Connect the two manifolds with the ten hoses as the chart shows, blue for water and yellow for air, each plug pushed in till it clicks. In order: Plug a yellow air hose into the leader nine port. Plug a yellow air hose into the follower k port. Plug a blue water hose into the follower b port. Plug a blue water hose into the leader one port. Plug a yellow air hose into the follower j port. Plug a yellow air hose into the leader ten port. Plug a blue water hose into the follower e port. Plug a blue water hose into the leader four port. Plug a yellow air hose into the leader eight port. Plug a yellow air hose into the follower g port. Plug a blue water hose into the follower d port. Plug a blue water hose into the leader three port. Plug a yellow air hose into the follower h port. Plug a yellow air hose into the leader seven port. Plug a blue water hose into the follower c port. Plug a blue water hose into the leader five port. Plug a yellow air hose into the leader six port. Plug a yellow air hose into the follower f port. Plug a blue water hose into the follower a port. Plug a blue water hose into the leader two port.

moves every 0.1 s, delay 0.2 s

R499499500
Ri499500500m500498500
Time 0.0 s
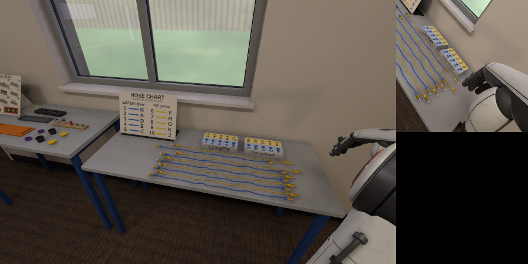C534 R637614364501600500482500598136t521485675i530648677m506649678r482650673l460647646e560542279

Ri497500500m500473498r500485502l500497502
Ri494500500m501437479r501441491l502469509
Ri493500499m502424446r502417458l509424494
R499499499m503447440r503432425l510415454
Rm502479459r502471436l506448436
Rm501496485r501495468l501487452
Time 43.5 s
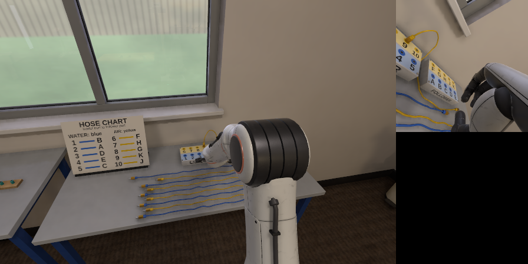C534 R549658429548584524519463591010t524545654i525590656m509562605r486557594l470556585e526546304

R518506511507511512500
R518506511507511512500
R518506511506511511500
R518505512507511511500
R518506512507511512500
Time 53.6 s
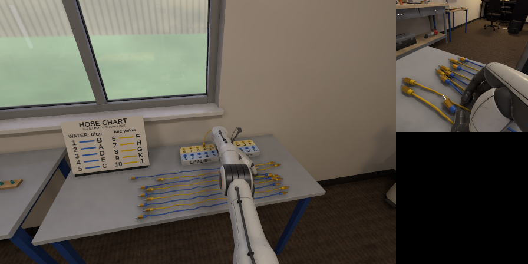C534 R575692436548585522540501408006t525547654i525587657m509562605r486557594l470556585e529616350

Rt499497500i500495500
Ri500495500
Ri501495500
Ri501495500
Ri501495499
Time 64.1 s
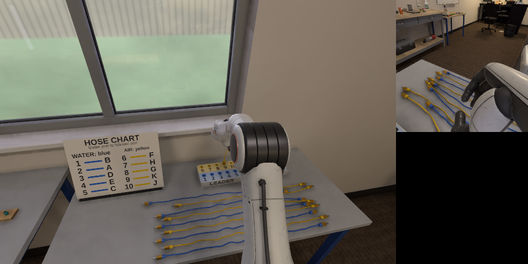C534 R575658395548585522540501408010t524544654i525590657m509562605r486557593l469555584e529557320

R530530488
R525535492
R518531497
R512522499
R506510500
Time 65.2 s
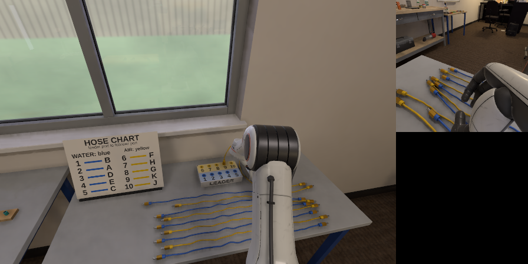C534 R594678389548585521540500408010t524545654i525590657m509562605r486557593l469555584e538562324

R535495522500507500500
R540500526500509500500
R541500526500509499500
R540502524501508499500
R538504522501507499500
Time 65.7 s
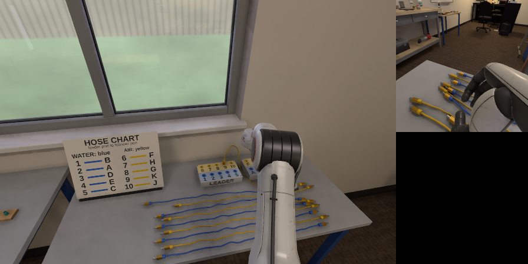C534 R608673398550585516531500405010t524545654i525590657m509562605r486557593l469555584e545570331

R530510516501504499500
R520515508501501499500
R509511502
hold
hold
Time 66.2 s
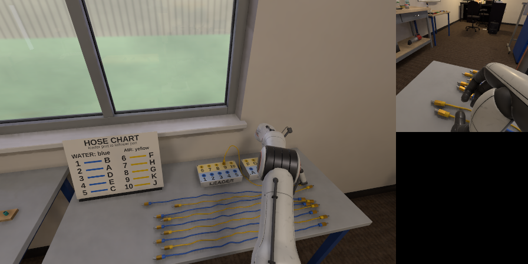C534 R625676408551585510520499402010t524545654i525590657m509562605r486557593l469555584e554590340

hold
hold
hold
R499498499
hold
hold
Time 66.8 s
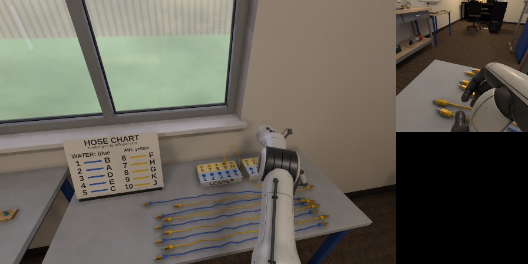C534 R626678408552585511520500402010t524545654i525590657m509562605r486557593l469555584e554590340

R499499499
hold
R502503500500501500500
R508510502500503500500
R513517502500504500500
R514518502500504500500
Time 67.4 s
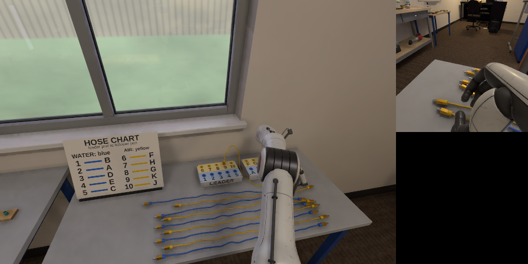C534 R627679409552585510519500402010t524545654i525590657m509562605r486557593l469555584e555591341

R513516502501503500500
R511515501
R508512500
R504509500
R501506500
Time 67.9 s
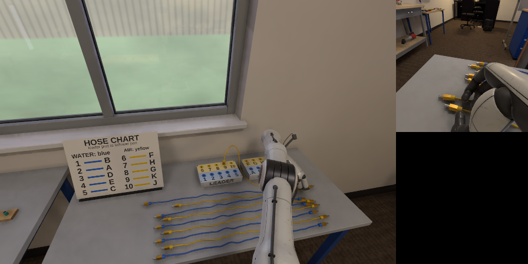C534 R633688410552585507513500401010t524545654i525590657m509562605r486557593l469555584e559606344

hold
Ri500499500
hold
Ri500498499
hold
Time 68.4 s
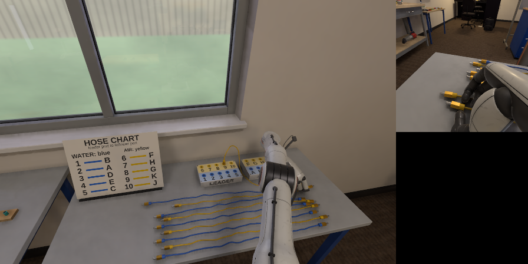C534 R635691410552585507514500401010t524545654i525590657m509562605r486557593l469555584e560609344

hold
hold
Rt500504500i500496500
hold
Rt500504500i501496500
Rt500503500i501496500
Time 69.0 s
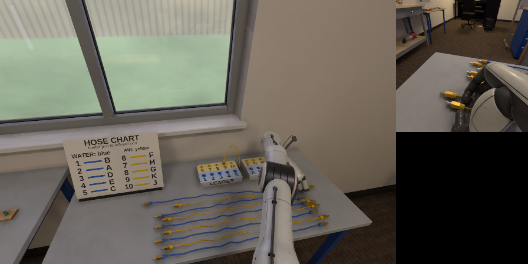C534 R635691410552585508514500401006t524547655i525587656m509562605r486557593l469555584e560609344

Ri501496500
Rt500503500i500496500
Rt500503500i500496500
Rt500504500i500496500
Rt500504500i500495500
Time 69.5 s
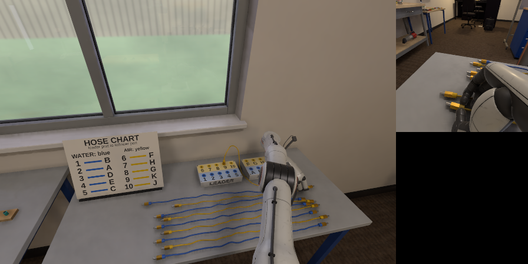C534 R635691410552585508514500401000t524551655i526581656m509562605r486557593l469555584e560609344

Rt501503498i501496498
Rt502511493i503489493m500500496r500501496l501501497
Rt503519489i504482488r500500496l501501496
R500497499t502521488i503481488m500500495r500500496
R500494499t502522488i503480488m500500495r500500496l501501497
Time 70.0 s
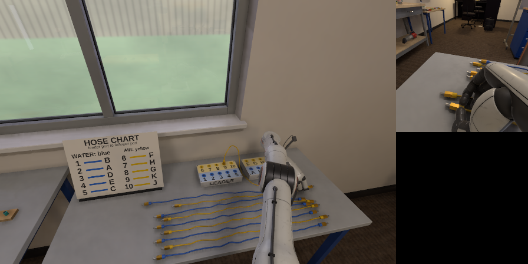C534 R635691410552585508514500401000t525552655i527579657m509562603r486558591l470556582e560609344

R500491499i504480488r500500496l501501497
R499488499m500500496r500501496l500501497
R499485499m500500496r500501496l500501497
R499481499
R499480498m500500496r499501496l500501497
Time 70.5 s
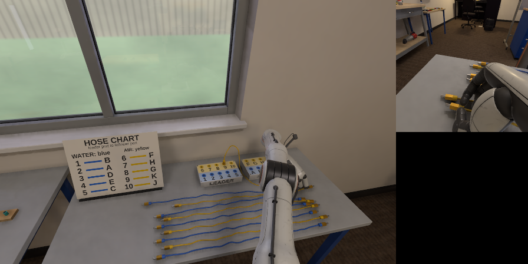C534 R635687410552585508514500401000t524552655i526579657m509562596r486558585l470558577e559607344

R500480498
R500485499m500501497r500501497l500501497
Rm500502498r500502498
hold
hold
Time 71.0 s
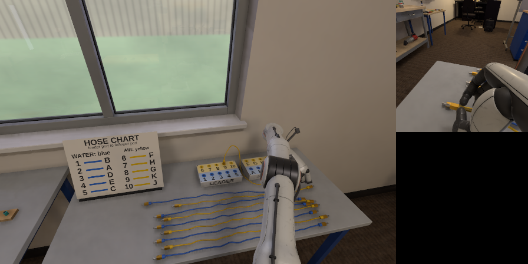C534 R635679410552585508514501401000t524552655i526579657m510563590r486559580l469559573e559602343

hold
B501496500
B504485500
B508471500
B512458500
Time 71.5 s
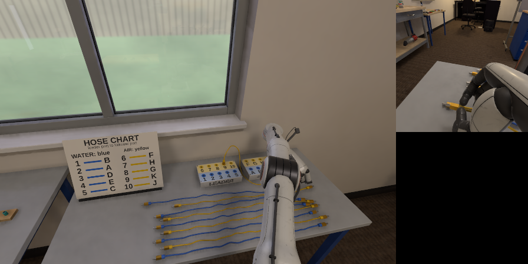C534 R635678410552585508514500401000t524552655i526579657m510564589r486560580l469560572e559602343

B515450501
B516446501
B516445500
B515449500
B513457500
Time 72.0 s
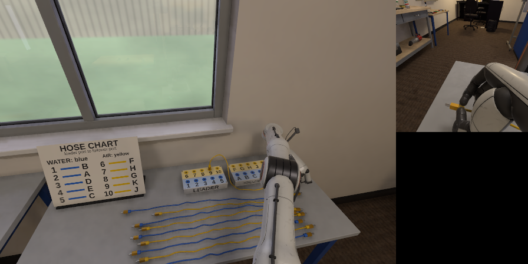C534 R635679410552585508514500401000t524552655i526579657m510564589r486560580l469560572e559602343

B509469500
B505483500
R498497498500500499500
hold
hold
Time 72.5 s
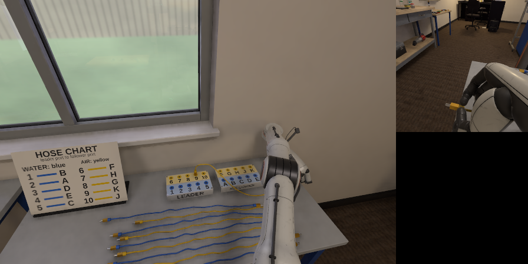C534 R634679410552585507514500401000t524552655i526579657m510564589r486560580l469560572e558602342

hold
hold
hold
hold
R497487498499499500500
R495477497498496500500
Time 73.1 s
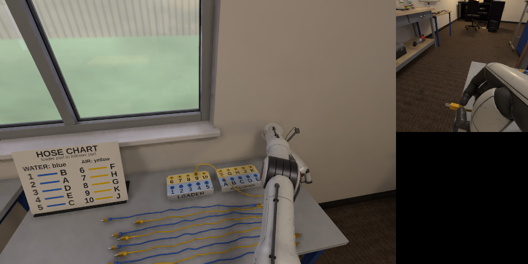C534 R635679410553585507514500401000t524552655i526579657m510564589r486560580l469560572e559602343

R493473496496491500500
R493478496492487500500
R493480497490485499500
R494482496490485499500
R494482496491485500500
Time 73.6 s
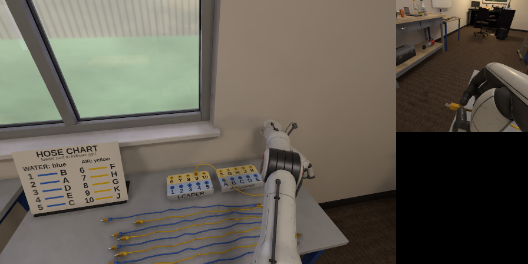C534 R633670409552585508524495403000t524552655i526579657m510564589r486560580l469560572e556591340

R494482497491485500500
R493483497491484499500
R493484497491484499500
R492485497491485500500
R492485498491485500500
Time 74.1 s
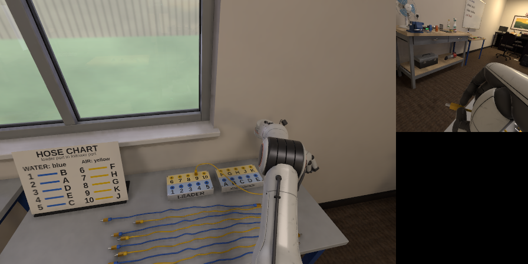C534 R630660408550586508554477419000t524552655i526579657m510564589r486560580l469560572e551577334

R491486498491485499500
R491487498491485499500
R490488499491484499500
R489489499491484499500
R488491499491485499500
